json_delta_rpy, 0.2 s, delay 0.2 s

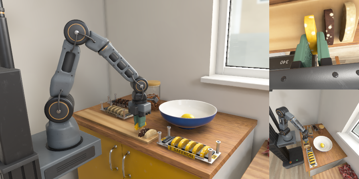R 338 -202 963, -1 1 -100, 0 -100 -1, 13. Base. Camera -378 -805 1362, 73 64 -24, 65 -76 -3

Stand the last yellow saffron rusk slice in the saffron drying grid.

{"arm": {"position": {"x": -8.0, "y": -42.4, "z": 2.6}, "rotation": {"roll": 0.0, "pitch": 0.0, "yaw": -0.2}, "grip": 0.12}}
